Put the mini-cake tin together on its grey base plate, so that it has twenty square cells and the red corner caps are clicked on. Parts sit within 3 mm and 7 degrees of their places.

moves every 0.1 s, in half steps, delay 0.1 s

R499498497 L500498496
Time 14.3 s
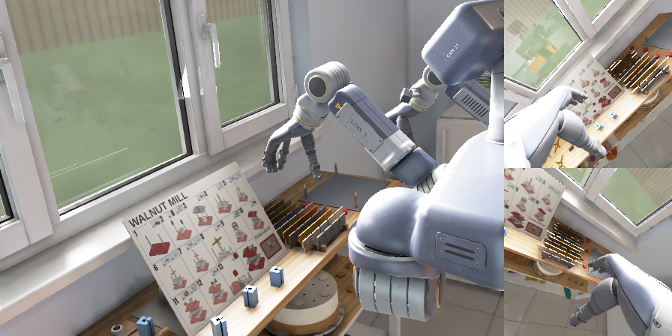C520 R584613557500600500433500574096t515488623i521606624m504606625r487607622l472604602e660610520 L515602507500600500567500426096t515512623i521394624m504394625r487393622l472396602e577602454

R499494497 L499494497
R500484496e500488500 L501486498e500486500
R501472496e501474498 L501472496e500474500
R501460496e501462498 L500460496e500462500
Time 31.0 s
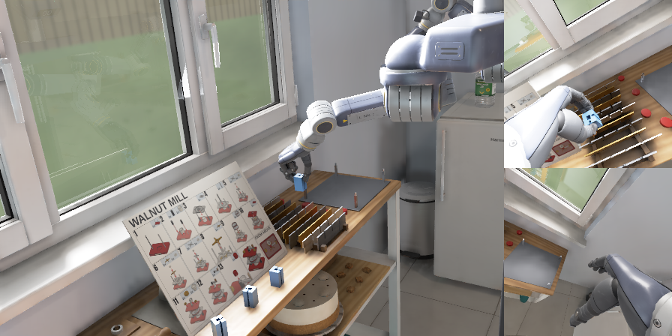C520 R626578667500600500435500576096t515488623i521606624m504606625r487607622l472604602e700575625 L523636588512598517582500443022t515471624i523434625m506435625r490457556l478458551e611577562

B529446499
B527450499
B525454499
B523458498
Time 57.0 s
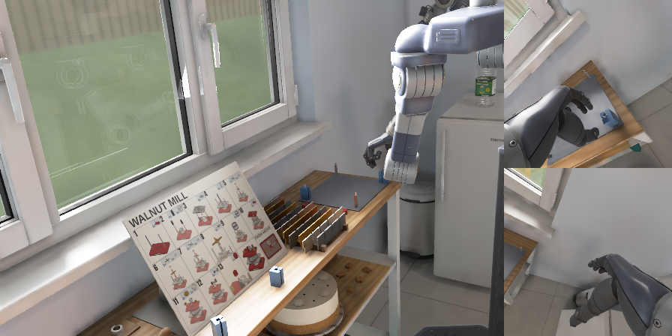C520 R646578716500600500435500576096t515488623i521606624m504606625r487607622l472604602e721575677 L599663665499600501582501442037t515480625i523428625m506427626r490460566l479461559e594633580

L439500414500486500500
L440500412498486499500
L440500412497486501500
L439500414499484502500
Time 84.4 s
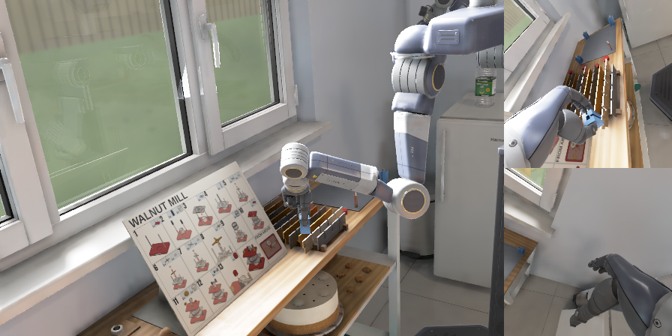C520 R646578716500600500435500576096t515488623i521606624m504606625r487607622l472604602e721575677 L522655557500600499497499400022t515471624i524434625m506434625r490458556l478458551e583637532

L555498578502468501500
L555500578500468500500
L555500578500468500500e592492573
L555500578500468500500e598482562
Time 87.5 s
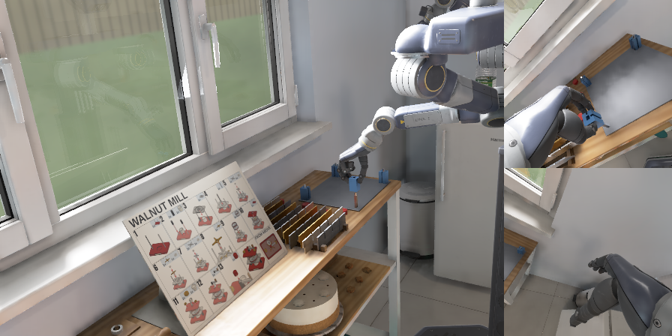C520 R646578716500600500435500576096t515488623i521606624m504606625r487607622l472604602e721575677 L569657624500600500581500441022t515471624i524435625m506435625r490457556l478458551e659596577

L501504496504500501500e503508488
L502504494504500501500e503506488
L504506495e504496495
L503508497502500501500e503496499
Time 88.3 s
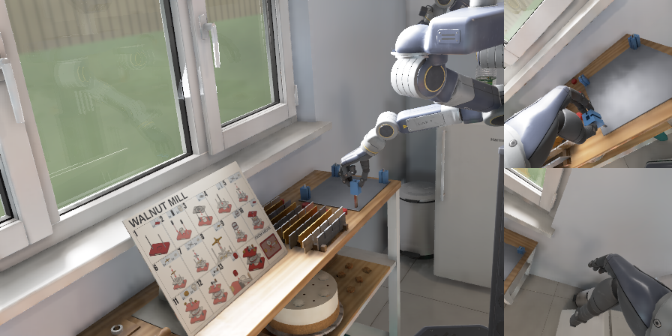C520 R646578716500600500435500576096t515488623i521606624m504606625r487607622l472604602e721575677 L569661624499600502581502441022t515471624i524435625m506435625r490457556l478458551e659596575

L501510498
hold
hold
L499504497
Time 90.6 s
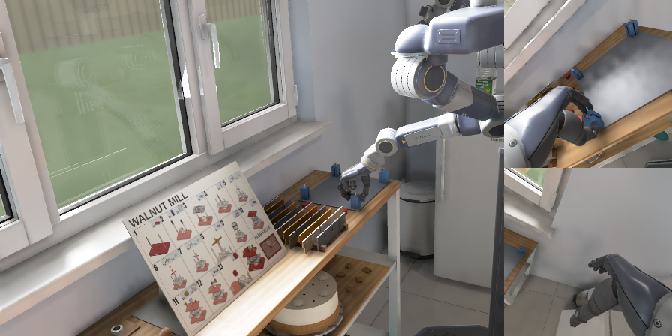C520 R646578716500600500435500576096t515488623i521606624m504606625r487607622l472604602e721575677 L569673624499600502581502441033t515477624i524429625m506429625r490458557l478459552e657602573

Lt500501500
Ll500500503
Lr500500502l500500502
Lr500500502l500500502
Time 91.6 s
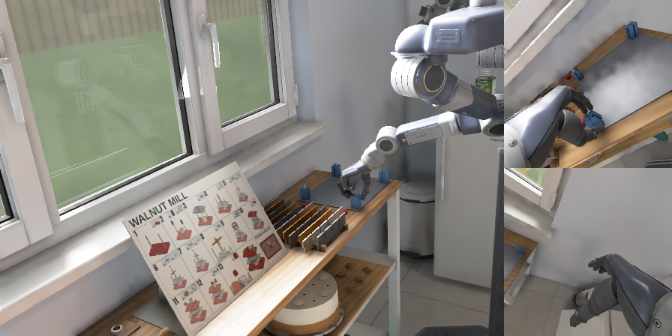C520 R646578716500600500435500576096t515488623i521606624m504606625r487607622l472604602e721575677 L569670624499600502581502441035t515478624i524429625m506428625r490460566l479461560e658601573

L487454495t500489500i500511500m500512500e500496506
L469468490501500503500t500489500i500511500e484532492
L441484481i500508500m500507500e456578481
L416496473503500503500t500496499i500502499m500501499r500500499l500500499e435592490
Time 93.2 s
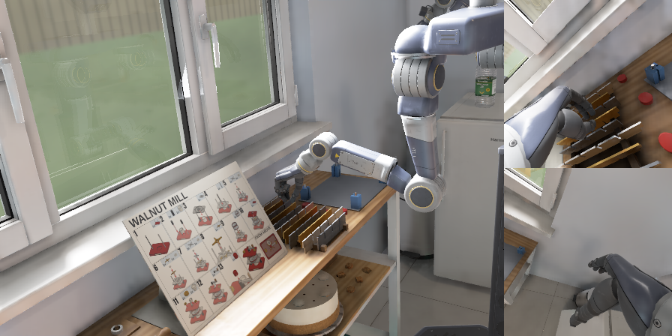C520 R646578716500600500435500576096t515488623i521606624m504606625r487607622l472604602e721575677 L513661608489599508581514443006t515463624i524442625m506443625r490460566l479461559e598640544

L436502483505500504500
L446512483503500503500
L472522489
L491520494
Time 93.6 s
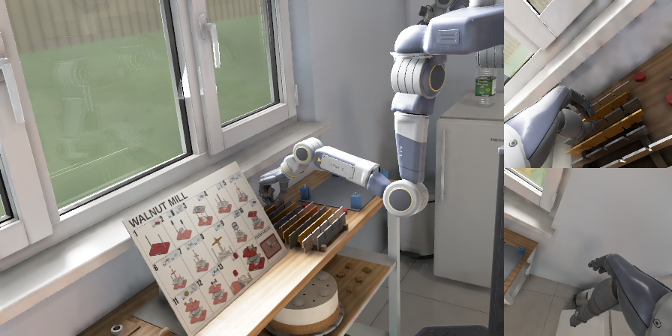C520 R646578716500600500435500576096t515488623i521606624m504606625r487607622l472604602e721575677 L501662605487599510580517443008t515464624i524442625m506442625r490460566l479461559e584637533

L499508497i500501500
hold
hold
L501508498
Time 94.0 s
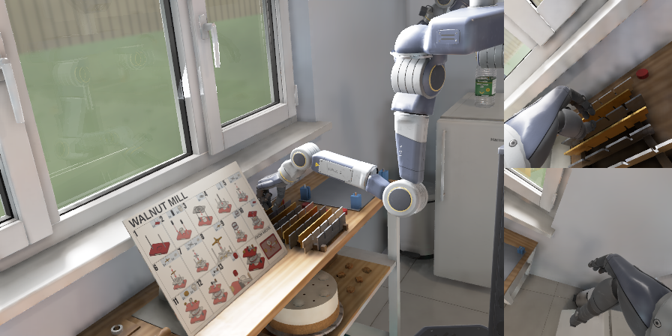C520 R646578716500600500435500576096t515488623i521606624m504606625r487607622l472604602e721575677 L499665604486599510580517443008t515465624i524442625m506442625r490460566l479461559e584637533

L503516499
L503522499
L501524498
L501518498
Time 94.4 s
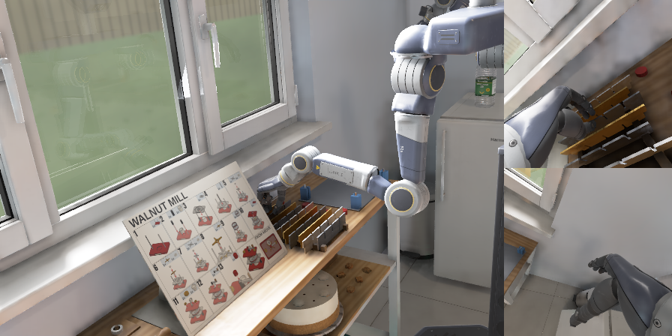C520 R646578716500600500435500576096t515488623i521606624m504606625r487607622l472604602e721575677 L499668604486599510580517443008t515465625i524442625m506442625r490460566l479461559e585638534

L501510498
L501506498
hold
hold
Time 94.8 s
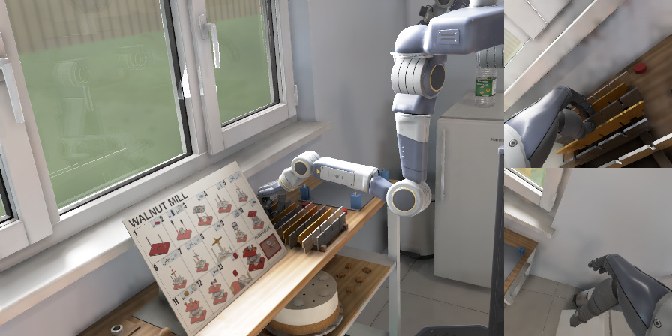C520 R646578716500600500435500576096t515488623i521606624m504606625r487607622l472604602e721575677 L499671604486599510580517443008t515465625i524442625m506442625r490460566l479461559e587638535

Lt500495500i500504500m500504500
Li500505500
Lt500495500i500505500m500505500
Lt500498500i500505500m500505500
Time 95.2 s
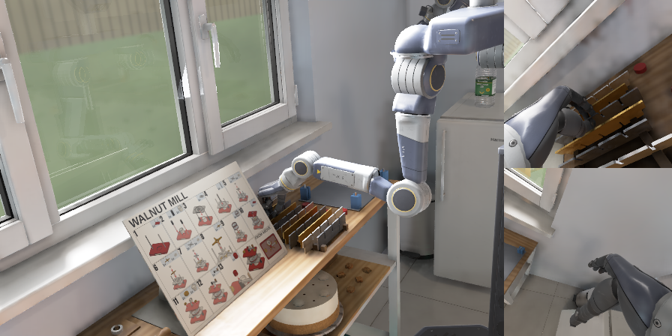C520 R646578716500600500435500576096t515488623i521606624m504606625r487607622l472604602e721575677 L499671604486599510580517443002t515462625i524445626m506445625r490460566l479461559e587638535

Lt500497499i500502499m499500500
Lt501492497i499503498m500501499r500500499
Lt501487496i498504498m500502498r500500497l500500497
Lt501489496m500504498
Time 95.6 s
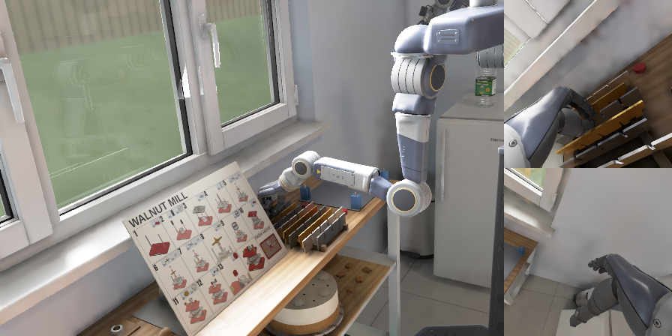C520 R646578716500600500435500576096t515488623i521606624m504606625r487607622l472604602e721575677 L499671604486599510580517443000t515460624i524446626m506445625r490460566l479461559e587638535

Li499506498r500500497l501500497
Lt501491497r500500497l501499498
Ll501499498
Lr500500497l500500498
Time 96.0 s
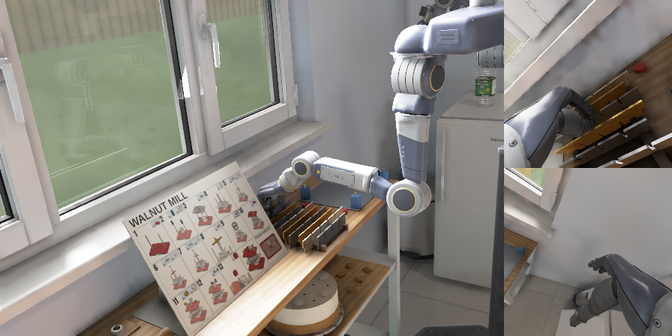C520 R646578716500600500435500576096t515488623i521606624m504606625r487607622l472604602e721575677 L499671604486599510580517443000t515460624i524446626m506446625r490460561l479460555e587638535

Lr500500497l500500498
hold
Lr500499497l500499498
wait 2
Lr500499499l500499499
hold
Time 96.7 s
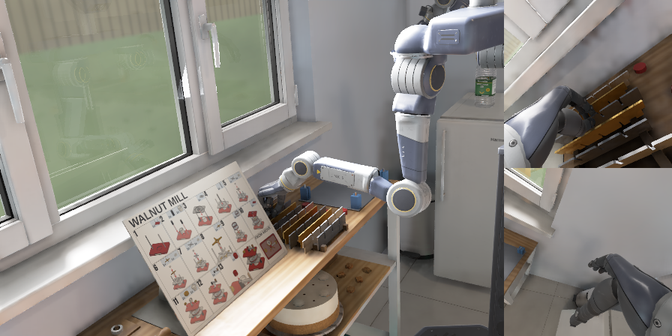C520 R646578716500600500435500576096t515488623i521606624m504606625r487607622l472604602e721575677 L499671604486599510580517443000t515460624i524446626m506446625r490459557l478459552e587638535

hold
L501490498r499499499
L501480498
L501464498e483494489
L503450499e476492484
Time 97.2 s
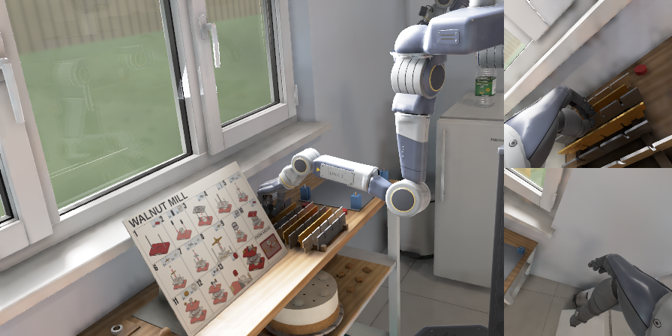C520 R646578716500600500435500576096t515488623i521606624m504606625r487607622l472604602e721575677 L499668604486599510580517443000t515460624i524446626m506446625r490458556l478458551e586638535

L501444498e470492484
L500444500e466490487
L504452506e469490490
L510464513e475494497
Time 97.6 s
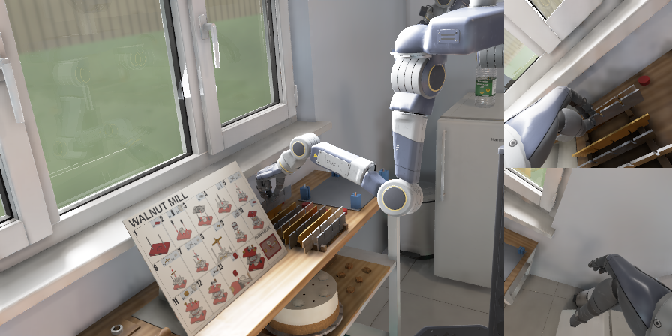C520 R646578716500600500435500576096t515488623i521606624m504606625r487607622l472604602e721575677 L500656605486599510580517443000t515460624i524447625m506446625r490458556l478458551e580636532

L525480534e482498508
L538492556e483498517
L550498571498500499500e476498523
L555498578499500497500e467496530
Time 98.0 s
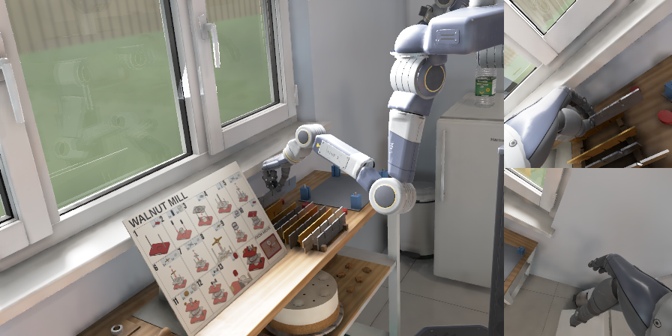C520 R646578716500600500435500576096t515488623i521606624m504606625r487607622l472604602e721575677 L506653614486599510580517443000t515460624i524447625m506446625r490458556l478458551e576635533

L557498580499500497500e461492534
L557500580e454488540
L557500580499502497500
L557498580
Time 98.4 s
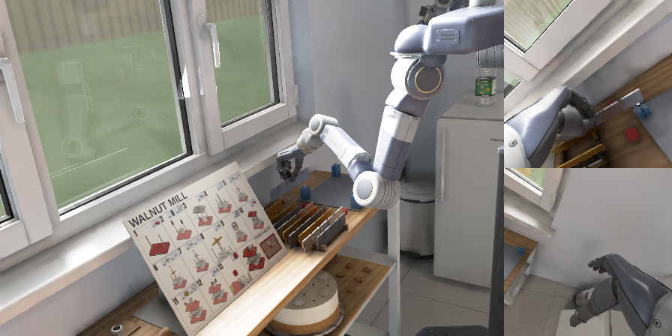C520 R646578716500600500435500576096t515488623i521606624m504606625r487607622l472604602e721575677 L519653633488599508581514443000t515460624i524447625m506446625r490458556l478458551e568634540

L556498582499500497500
L556498582
L557498580e466472575
L557498580499502497500
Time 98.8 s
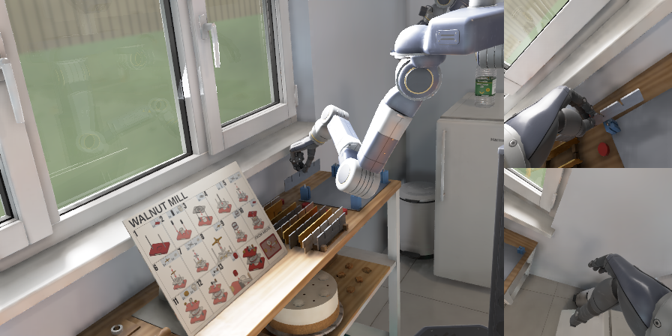C520 R646578716500600500435500576096t515488623i521606624m504606625r487607622l472604602e721575677 L531653651490599507581513442000t515460624i524447625m506446625r490458556l478458551e559630555

L557498580
L555498578501500498500
L548502568501500498500
L539506554
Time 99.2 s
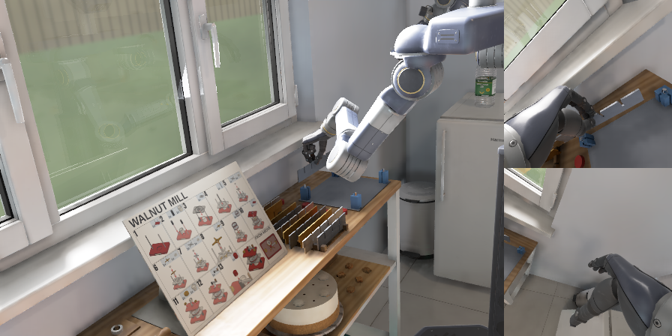C520 R646578716500600500435500576096t515488623i521606624m504606625r487607622l472604602e721575677 L543653670491599506581511442000t515460624i524447625m506446625r490458556l478458551e555623572

L524516533e504484534
L510522513
L502514501
hold
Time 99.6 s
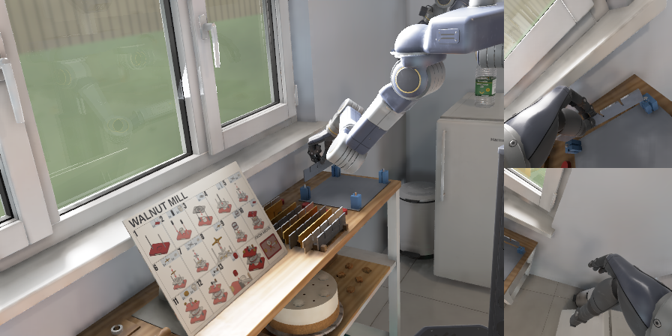C520 R646578716500600500435500576096t515488623i521606624m504606625r487607622l472604602e721575677 L548657676491599506581510442000t515460624i524447625m506446625r490458556l478458551e556620581

hold
hold
L503502497497498501500
L503504497495496502500t502491497m499505497r500499500
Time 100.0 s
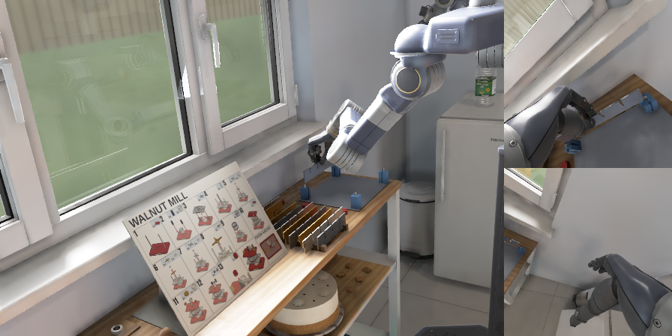C520 R646578716500600500435500576096t515488623i521606624m504606625r487607622l472604602e721575677 L548657676491599506581510442000t515460624i524447625m506446625r490458556l478458551e557620580

L501504496497494503500
L501506496497494503500
L501508496
L501506496
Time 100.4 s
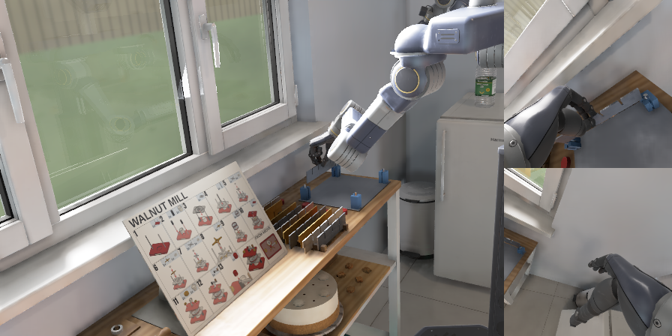C520 R646578716500600500435500576096t515488623i521606624m504606625r487607622l472604602e721575677 L549659676489599502583510445000t515460624i524447625m506446624r490457556l478458551e558620583

L499504497500498500500
hold
L498500499500496500500
L498500499
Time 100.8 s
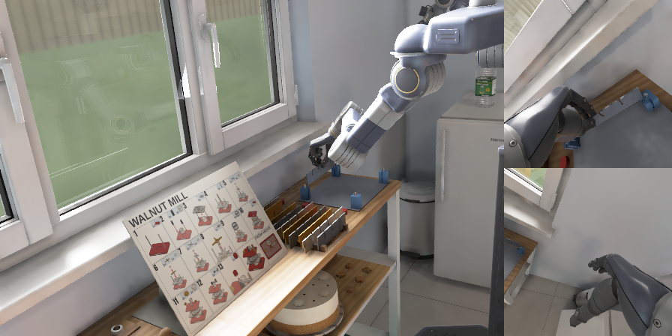C520 R646578716500600500435500576096t515488623i521606624m504606625r487607622l472604602e721575677 L548660676489599502583510446000t515460624i524447625m506446625r490457556l478458551e558620583

L499502497
L501504496
L501504496503502499500
L503504499
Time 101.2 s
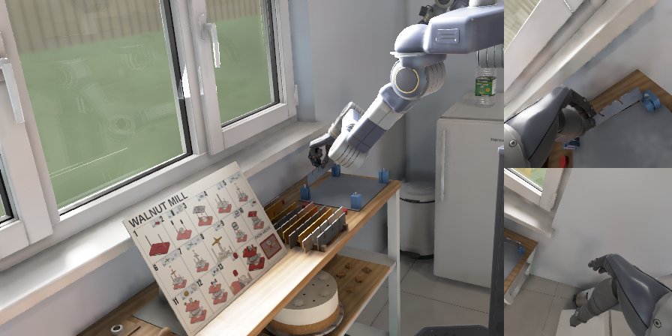C520 R646578716500600500435500576096t515488623i521606624m504606625r487607622l472604602e721575677 L548661676489599502584510447000t515460624i524447625m506446624r490457556l478458551e558620584

L501506498
L500506500501502498500i498506498m500503499
L498504499501504498500
L499504497
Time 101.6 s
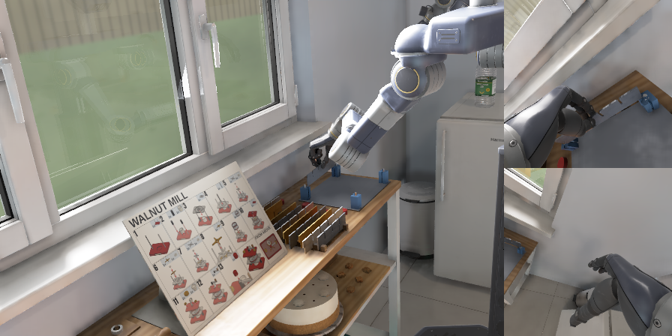C520 R646578716500600500435500576096t515488623i521606624m504606625r487607622l472604602e721575677 L548661677490599504583510445000t515460624i524447625m506446624r490457556l478458551e558620583

L500506496
L500506494501498498500
hold
hold
